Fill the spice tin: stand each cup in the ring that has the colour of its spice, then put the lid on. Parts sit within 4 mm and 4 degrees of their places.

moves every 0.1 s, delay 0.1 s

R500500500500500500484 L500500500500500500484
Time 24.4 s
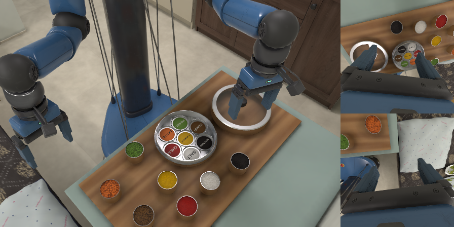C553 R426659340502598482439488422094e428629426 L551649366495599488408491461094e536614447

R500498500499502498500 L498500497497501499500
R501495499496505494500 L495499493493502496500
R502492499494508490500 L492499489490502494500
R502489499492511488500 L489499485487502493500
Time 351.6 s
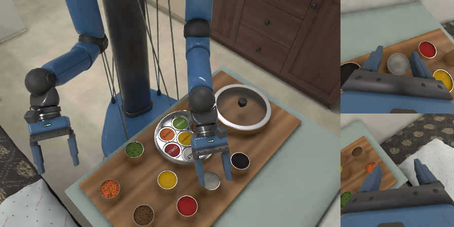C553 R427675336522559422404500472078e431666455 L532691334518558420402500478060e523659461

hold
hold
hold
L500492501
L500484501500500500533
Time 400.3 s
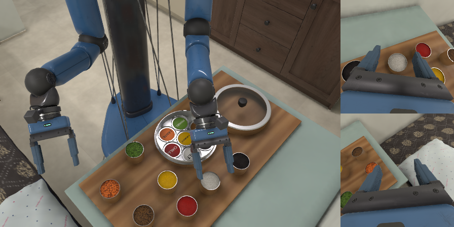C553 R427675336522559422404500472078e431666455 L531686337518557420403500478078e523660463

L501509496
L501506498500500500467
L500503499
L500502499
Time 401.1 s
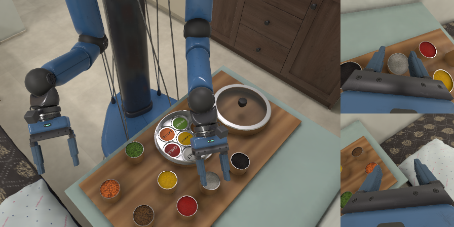C553 R427675336522559422404500472078e431666455 L532691334518558420403500478050e523659461

hold
hold
L500492500
L500484501500500500533
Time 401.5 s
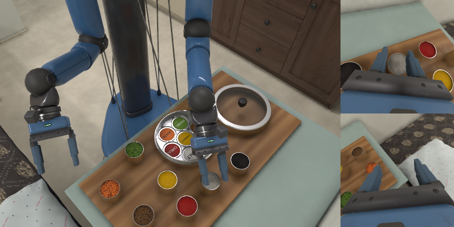C553 R427675336522559422404500472078e431666455 L532690335518558420403500478045e523659461

L499479504
L498478508
L498489508
L499501506
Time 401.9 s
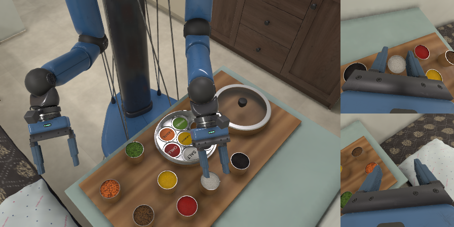C553 R427675336522559422404500472078e431666455 L531682337518557420403500478049e523659462

L500504503
L500502501
hold
hold
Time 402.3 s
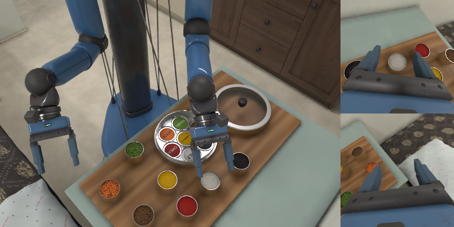C553 R427675336522559422404500472078e431666455 L531683338518558420403500478078e523660464

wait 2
L501506497
L501512495
L501514494
L501512494
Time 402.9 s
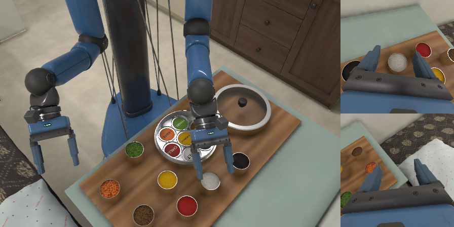C553 R427675336522559422404500472078e431666455 L531686337518558420403500478078e523659463

L501509495
L501506497500500500467
L500503499
L500502500
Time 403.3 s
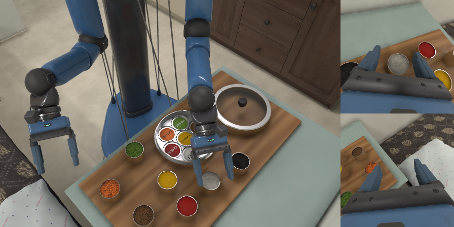C553 R427675336522559422404500472078e431666455 L532690335518558420403500478078e523659461

hold
L500500500
hold
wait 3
L500492500
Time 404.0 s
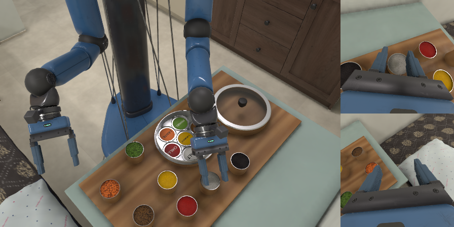C553 R427675336522559422404500472078e431666455 L532691334518558420403500478045e523659461

L500484501500500500533
L499478504
L498478508
L498489508
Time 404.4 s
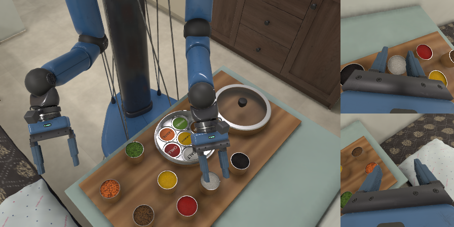C553 R427675336522559422404500472078e431666455 L532685335518558420403500478045e523659462

L499501506
L500504503
L500502501
hold
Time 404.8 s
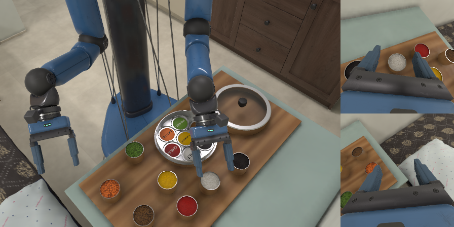C553 R427675336522559422404500472078e431666455 L531683338518558420403500478078e523660464

hold
L501506498
L501512495
L501514494
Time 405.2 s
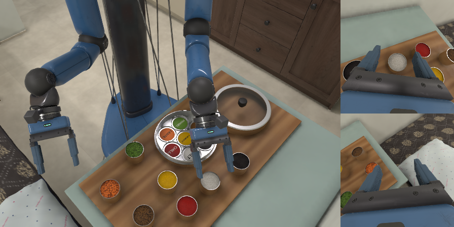C553 R427675336522559422404500472078e431666455 L531685337518558420403500478078e523660464

L501513494
L501509496
L501505497500500500467
L500503499
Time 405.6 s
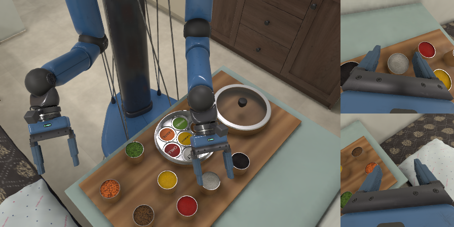C553 R427675336522559422404500472078e431666455 L532690335518558420403500478078e523659462

L500502500
L500501500
hold
hold
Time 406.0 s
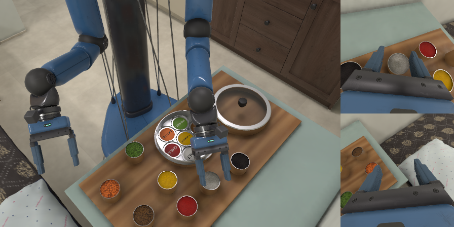C553 R427675336522559422404500472078e431666455 L532691335518558420403500478054e523659461

hold
hold
hold
L500492500
L500484501500500500533
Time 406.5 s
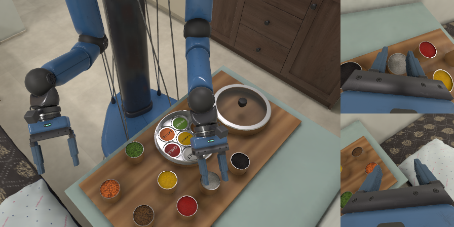C553 R427675336522559422404500472078e431666455 L532690335518558420403500478045e523659461

L499479504
L498479508
L498489508
L499501506
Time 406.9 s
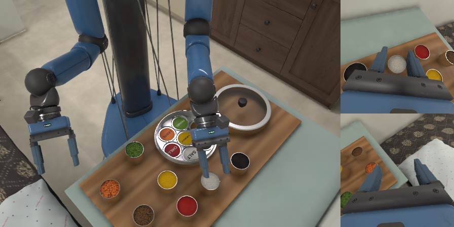C553 R427675336522559422404500472078e431666455 L531682337518558420403500478054e523659462

L500504503
hold
hold
hold
hold
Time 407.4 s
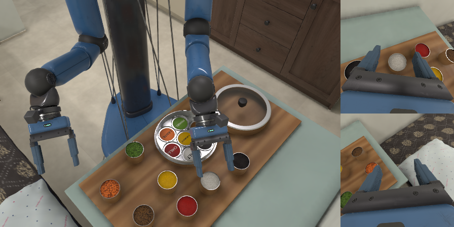C553 R427675336522559422404500472078e431666455 L531683338518558420403500478078e523660464

hold
L500506498
L501512495
L501514493
L501513494
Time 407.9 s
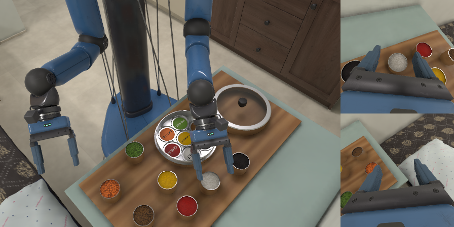C553 R427675336522559422404500472078e431666455 L531687336518558420403500478078e523659463

L501509496
L501505498500500500467
L500503499
L500502499
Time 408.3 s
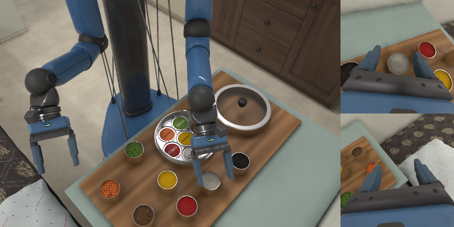C553 R427675336522559422404500472078e431666455 L532690335518558420403500478078e523659461

hold
L500500500
hold
hold
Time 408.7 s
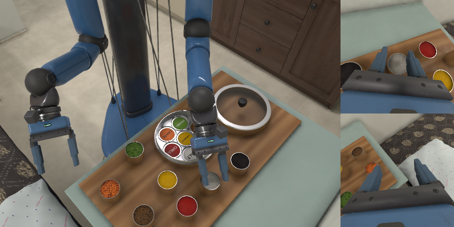C553 R427675336522559422404500472078e431666455 L532691334518558420403500478045e523659461

hold
hold
L500492500
L500484501500500500533
L499478504
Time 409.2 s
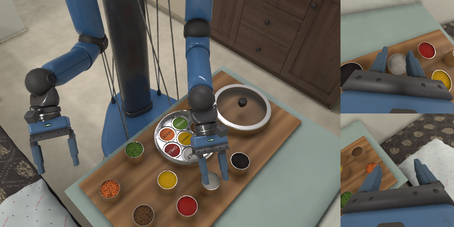C553 R427675336522559422404500472078e431666455 L532688335518558420403500478045e523659461

L498478507
L498489508
L499501507
L500504503
